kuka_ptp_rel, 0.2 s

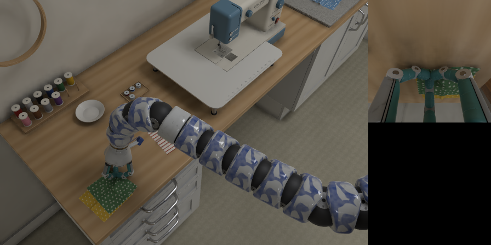R joints -62 25 26 6 28 -33 -132, 816 228 2, 0 28 -96, -86 49 14, 0, tips 0 -8 132, 6 6 133, -5 2 134. Torso joints 462. Camera 260 459 1076, 41 -42 -81, -71 -70 0

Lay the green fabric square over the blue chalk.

PTP_REL {A1 0.20, A2 0.13, A3 0.17, A4 0.27, A5 -0.11, A6 -0.47, A7 0.03}
